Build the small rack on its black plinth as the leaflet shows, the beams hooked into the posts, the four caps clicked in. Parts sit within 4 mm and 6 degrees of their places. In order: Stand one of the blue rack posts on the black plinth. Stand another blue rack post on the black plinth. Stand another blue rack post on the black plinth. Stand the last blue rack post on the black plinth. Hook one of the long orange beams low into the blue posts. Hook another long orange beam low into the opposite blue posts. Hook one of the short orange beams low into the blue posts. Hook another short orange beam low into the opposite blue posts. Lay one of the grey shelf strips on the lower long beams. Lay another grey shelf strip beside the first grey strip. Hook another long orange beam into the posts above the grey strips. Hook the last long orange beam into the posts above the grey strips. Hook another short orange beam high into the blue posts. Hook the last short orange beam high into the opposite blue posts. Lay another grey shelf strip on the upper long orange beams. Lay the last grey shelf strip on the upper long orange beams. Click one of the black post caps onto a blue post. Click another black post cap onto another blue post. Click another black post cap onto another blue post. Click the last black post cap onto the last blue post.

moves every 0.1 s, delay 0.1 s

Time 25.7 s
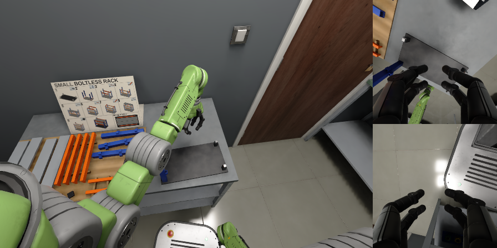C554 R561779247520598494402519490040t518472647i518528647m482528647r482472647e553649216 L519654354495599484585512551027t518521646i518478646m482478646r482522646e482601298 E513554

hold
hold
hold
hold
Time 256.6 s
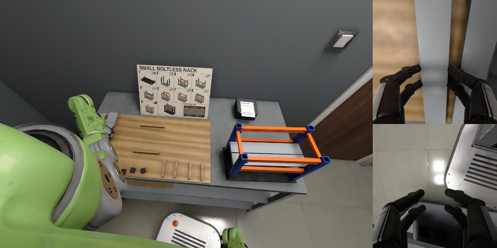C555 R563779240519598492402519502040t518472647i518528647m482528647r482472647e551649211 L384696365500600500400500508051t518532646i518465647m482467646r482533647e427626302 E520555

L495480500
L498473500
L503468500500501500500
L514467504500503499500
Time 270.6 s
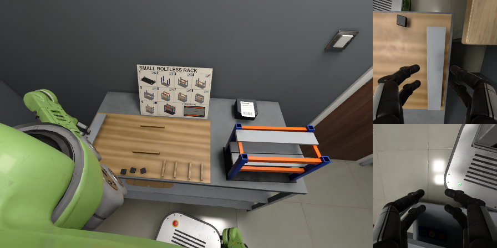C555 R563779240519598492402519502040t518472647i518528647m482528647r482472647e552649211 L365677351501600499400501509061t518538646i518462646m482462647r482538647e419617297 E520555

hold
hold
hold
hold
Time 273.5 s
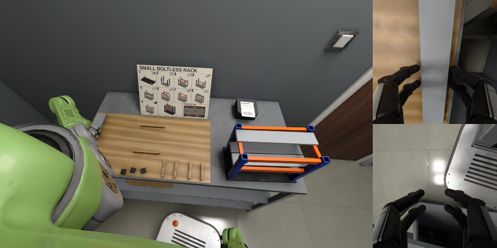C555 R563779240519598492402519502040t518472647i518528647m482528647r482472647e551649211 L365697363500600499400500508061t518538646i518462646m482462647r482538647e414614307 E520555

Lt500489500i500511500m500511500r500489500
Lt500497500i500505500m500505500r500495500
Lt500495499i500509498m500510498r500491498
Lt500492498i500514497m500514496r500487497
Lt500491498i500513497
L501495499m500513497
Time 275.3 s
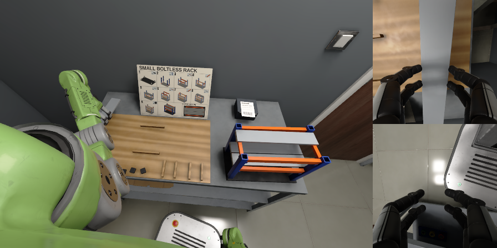C555 R563779240519598492402519502040t518472647i518528647m482528647r482472647e551649211 L394669374501600497403502525051t518534646i518467646m482467646r482533646e430613308 E520555

L552481512498510499500
L553481511498510499500
L553481509498510499500
L553482507499510499500
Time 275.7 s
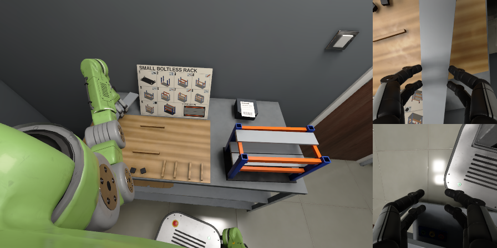C555 R563779240519598492402519502040t518472647i518528647m482528647r482472647e551649211 L416661379501600495408503539051t518534646i518467646m482467646r482533646e440611310 E520555

L553483505498510499500e522489503
Re500500500 L553483504498510499500e522486504
L553483502498511499500
L553483500498511500500
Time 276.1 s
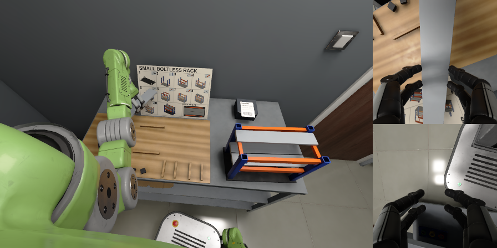C555 R563779240519598492402519502040t518472647i518528647m482528647r482472647e551649211 L439655381500600492415504553051t518534646i518467646m482467646r482533646e450606311 E520555

L554483499499510500500
L554485497499510499500e523487500
Re500500500 L554485495498511499500e523483499
L553484493498511500500e523484499
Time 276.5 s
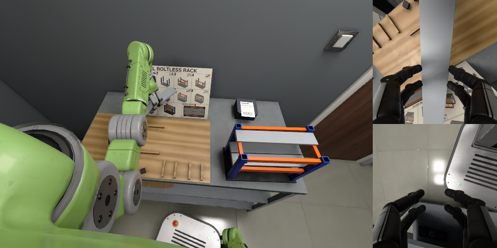C555 R563780240519598492402519502040t518472647i518528647m482528647r482472647e551649211 L462649381499600490425505566051t518534646i518467646m482467646r482533646e460601311 E520555

L552485491499511500500e523488499
L552486490499511500500e523489498
Re500501498 L553487488499511500500e524489498
L553487487499511500500e524489497
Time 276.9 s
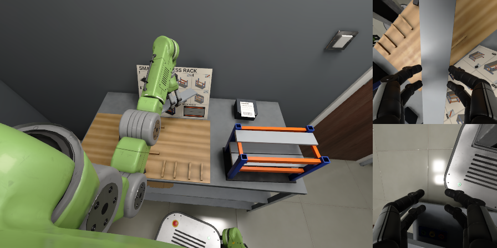C555 R563780240519598492402519502040t518472647i518528647m482528647r482472647e551649211 L485643377496599489437506577051t518534646i518467646m482467646r482533646e471596310 E520555

L552487485499511500500e523491497
L551488483500510500500e523491496
L550489482500510500500e523492495
L550489480500511499500e524492495
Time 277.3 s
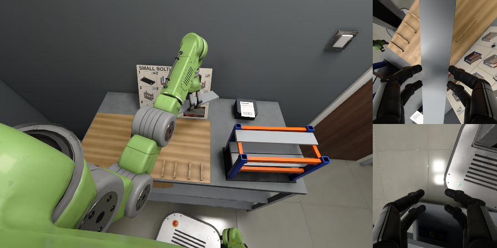C555 R563780240519598492402519502040t518472647i518528647m482528647r482472647e551649211 L508638370493599490450506587051t518534646i518467646m482467646r482533646e481592308 E520555

L550490479500511499500e524492494
Re500502497 L549490478500510500500e524492494
L548491476500510500500e524493493
L548492475501510499500e524494492
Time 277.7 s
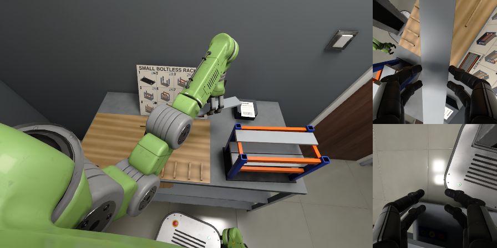C555 R563779240519598492402519502040t518472647i518528647m482528647r482472647e551649211 L530634361491599491465506593051t518534646i518467646m482467646r482533646e492588305 E520555

L547492473501509499500
L546492472501509499500
L545492471501509498500
L545493470501509498500
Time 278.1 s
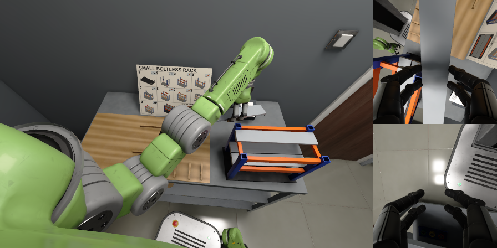C555 R562779240519598492402519502040t518472647i518528647m482528647r482472647e551649211 L551631349491599494479504598051t518534646i518467646m482467646r482533646e502586301 E520555

L544494469501508498500
L543494468502508497500
L542495467502508497500
L541495467502507497500
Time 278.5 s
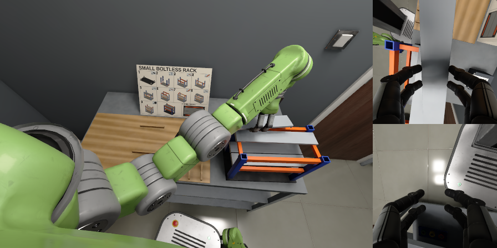C555 R562779240519598492402519502040t518472647i518528647m482528647r482472647e550649211 L570630336493600497491503600051t518534646i518467646m482467646r482533646e513586295 E520555

L540495466501507496500
L536496468501506496500
L532497472501505496500
L524501478501504497500
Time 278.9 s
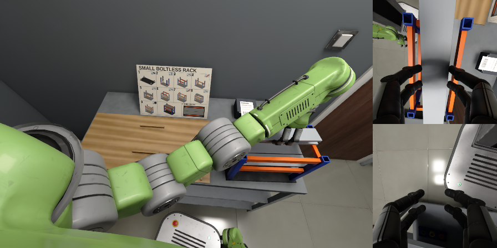C555 R562779240519598492402519502040t518472647i518528647m482528647r482472647e550649211 L587629322497600499500501600051t518534646i518467646m482467646r482533646e522585290 E520555

L515509485
L507514492501501498500
L501513498
L498508500
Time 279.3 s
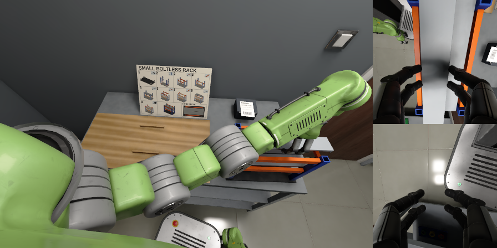C555 R562779240519598492402519502040t518472647i518528647m482528647r482472647e550649211 L592634318498600500503500600051t518534646i518467646m482467646r482533646e524589287 E520555

hold
L498500499
hold
hold
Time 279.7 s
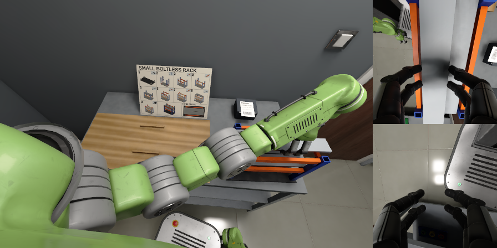C555 R562779240519598492402519502040t518472647i518528647m482528647r482472647e550649211 L592635318499600500503500600051t518534646i518467646m482467646r482533646e524590287 E520555

hold
L498498500
L496498500
Lm500512498
hold
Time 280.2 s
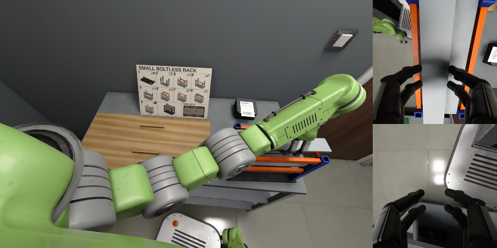C555 R562779240519598492402519502040t518472647i518528647m482528647r482472647e550649211 L591635318499600500503500600051t518534646i518467646m482467646r482533646e524591287 E520555

hold
hold
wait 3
L498502498499500500500
L499506497
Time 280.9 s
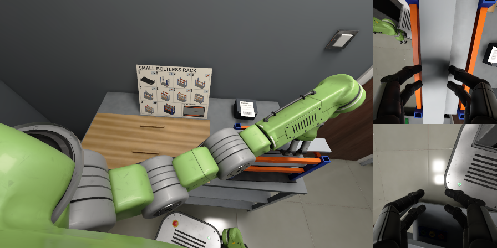C555 R562779240519598492402519502040t518472647i518528647m482528647r482472647e550649211 L592635318499600500503500600051t518534646i518467646m482467646r482533646e524591287 E520555

L500507497499500502500
L501506496498500503500
L501505497499500504500
L500504498500500505500
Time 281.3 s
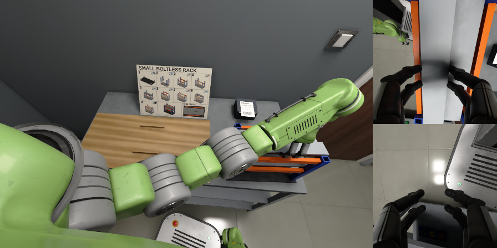C555 R562779240519598492402519502040t518472647i518528647m482528647r482472647e550649211 L592639317494600498503503600051t518534646i518467646m482467646r482533646e526589288 E520555

L498502499
L495500499
L494499499
L495499499
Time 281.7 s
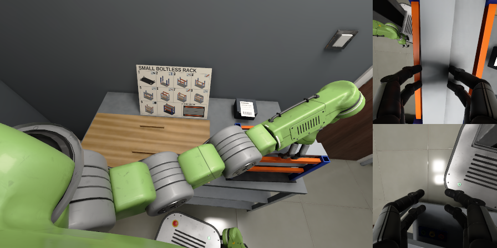C555 R562779240519598492402519502040t518472647i518528647m482528647r482472647e550649211 L591640317492600498503502600051t518534646i518467646m482467646r482533646e526589287 E520555

hold
L498500499
L498500499
hold
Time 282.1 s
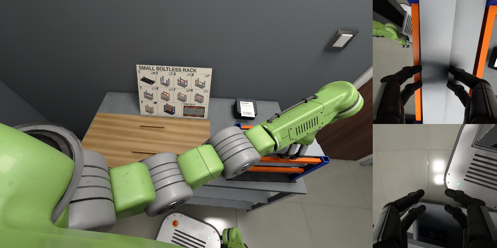C555 R562779240519598492402519502040t518472647i518528647m482528647r482472647e550649211 L591640317491600498503503600051t518534646i518467646m482467647r482533646e526589287 E520555

hold
L499499499t500493499i500509499m500509499r500491499
Lt500498500i500503500m500503500r500497500
Lt500501500i500499500m500499500r500501500
L498499499t500501500i500499500m500499500r500501500
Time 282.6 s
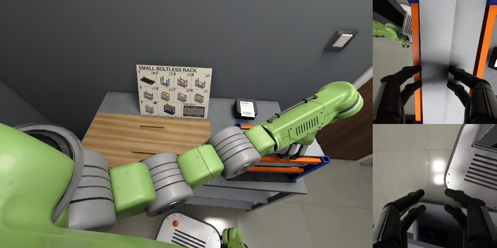C555 R562779240519598492402519502040t518472647i518528647m482528647r482472647e550649211 L591640317491600498503503600052t518534647i518466647m482466647r482534647e526589287 E520555

Lt500502500i500498500m500498500r500502500
Lt500502500i500498500m500497500r500502500
Lt500503500i500497500m500496500r500503500
hold
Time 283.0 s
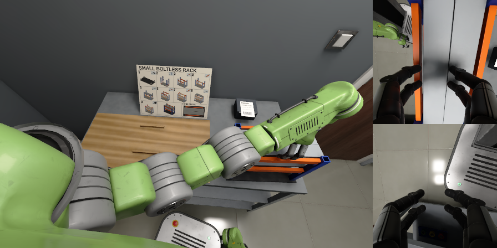C555 R562779240519598492402519502040t518472647i518528647m482528647r482472647e550649211 L591640317491600498503503600056t518537647i518464647m482464647r482536647e526589287 E520555

hold
hold
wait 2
L498493500
L498485500t500497500i500503500m500503500r500497500
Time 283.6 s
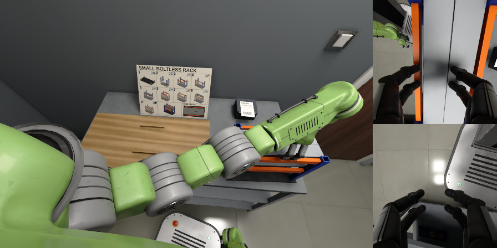C555 R562779240519598492402519502040t518472647i518528647m482528647r482472647e550649211 L591640317491600498503503600059t518538647i518463647m482462647r482538647e526589288 E520555

L496479501t500492500i500508500m500508500r500492500
L492478504t500488500i500512500m500512500r500488500
L482481513499500500500t500489500i500511500m500512500r500489500
L471486522t500496499i500506499m500506499r500494499
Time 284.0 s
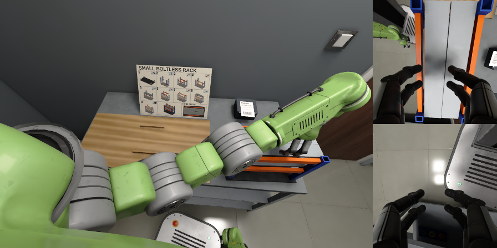C555 R562779240519598492402519502040t518472647i518528647m482528647r482472647e550649211 L589631319492600498503503600042t518529647i518471647m482470647r482530647e524584289 E520555

L461491529499501501500t500499500i500501500m500501500r500498500
L454493533499501501500t500499500i500502500m500502500r500498500
L451496534498501501500t500494499i500507499m500507499r500493499e471494513
L449500534498502501500t501500500i500501500m500501500r500499500e471498513
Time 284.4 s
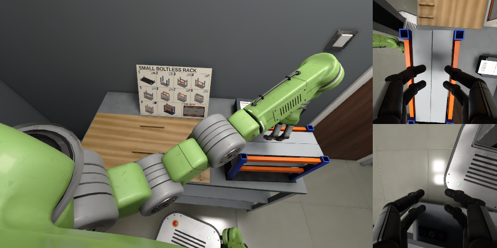C555 R562779240519598492402519502040t518472647i518528647m482528647r482472647e550649211 L572628332492600496504504600034t518526646i518475646m482475646r482525646e512583294 E520555

L449506533498503501500t500496500i500506499m500506499r500494499e472505513
L451511532498504501500t500501501i500498501m500498501r500502501
L454517530498504501500
L457522528498504501500
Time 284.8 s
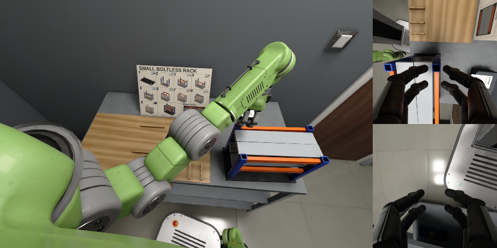C555 R563780240519598492402519502040t518472647i518528647m482528647r482472647e551649212 L551632346492599493509507599028t518523646i518479646m482478646r482521646e500587299 E520555

L464524525498505500500i500498500
L471524521498505500500r500501500
L478522516499504500500
L484519513500503500500
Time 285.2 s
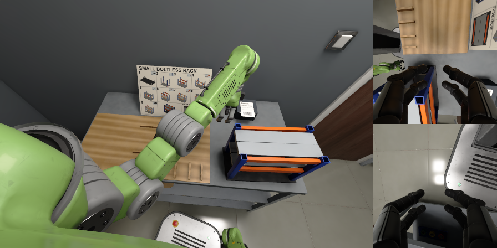C555 R563780240519598492402519502040t518472647i518528647m482528647r482472647e551649212 L537642356491599490515511598031t518524647i518476647m482476647r482524647e494593303 E520555

L488514509500502500500
L492509505
L495505502500501500500
hold
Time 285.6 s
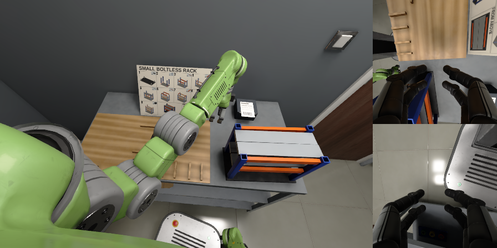C555 R563780240519598492402519502040t518472647i518528647m482528647r482472647e551649212 L533648360491599490518512598031t518524647i518476647m482476647r482524647e493596305 E520555

hold
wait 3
L500499499
hold
hold
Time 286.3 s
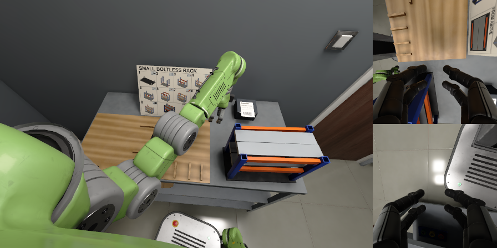C555 R563780240519598492402519502040t518472647i518528647m482528647r482472647e551649212 L533648360491599490519512598031t518524647i518476647m482476647r482524647e493596305 E520555

hold
B499499504
B497494514
B494486528
B491479542
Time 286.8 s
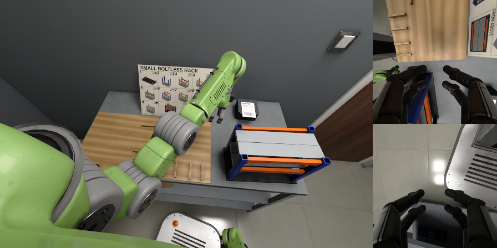C555 R563780239519598492402519502040t518472647i518528647m482528647r482472647e552649211 L533648360491599490519512598031t518524647i518476647m482476647r482524647e493596303 E520555

B488474554
B487469562
B486466569
B486465572
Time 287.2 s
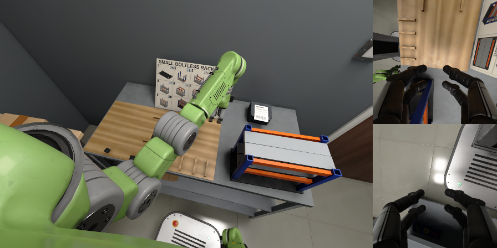C555 R563780240519598492402519502040t518472647i518528647m482528647r482472647e553649212 L533648360491599490519511598031t518524647i518476647m482476647r482524647e493596303 E520555

B486465572
B486466568
B487470561
B489475552
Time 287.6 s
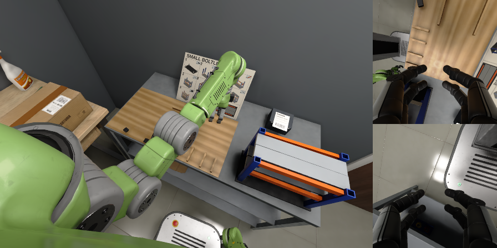C555 R562780240519598492402519502040t518472647i518528647m482528647r482472647e552649212 L533648360491599490519512598031t518524647i518476647m482476647r482524647e492596304 E520555

B492481539
B495488526
B498495512
hold
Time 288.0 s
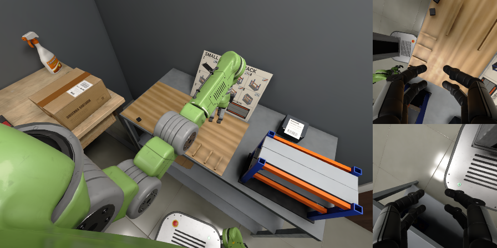C555 R562780241519598492402519502040t518472647i518528647m482528647r482472647e550649213 L532648361491599490519511598031t518524647i518476647m482476647r482524647e492596306 E520555

hold
hold
hold
hold
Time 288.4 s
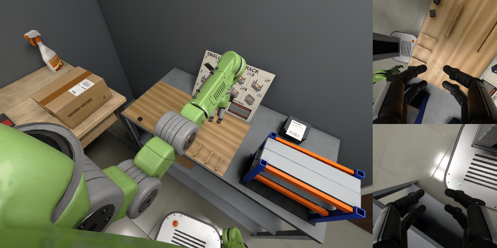C555 R563780239519598492402519502040t518472647i518528647m482528647r482472647e551649211 L533648360491599490519512598031t518524647i518476647m482476647r482524647e493596304 E520555

hold
hold
hold
L492503501
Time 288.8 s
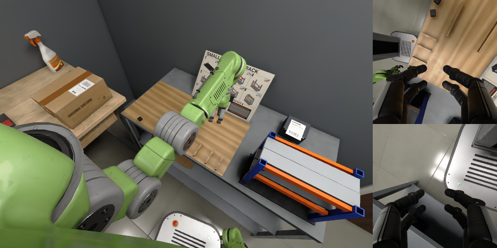C555 R562780240519598492402519502040t518472647i518528647m482528647r482472647e551649212 L533648360491599490519512598031t518524647i518476647m482476647r482524647e493596305 E520555

L485507501501499499500
L477513502501499498500
L469518503501499498500
L460523504502498498500
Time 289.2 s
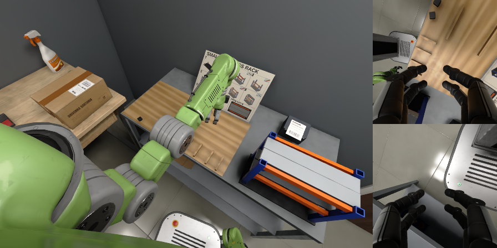C555 R562780240519598492402519502040t518472647i518528647m482528647r482472647e551649212 L525653361493599491518510598031t518524647i518476647m482476647r482524647e486601302 E520555

L455526503502498498500
L453528501502498498500
L454528499503498498500
L456527497503498498500
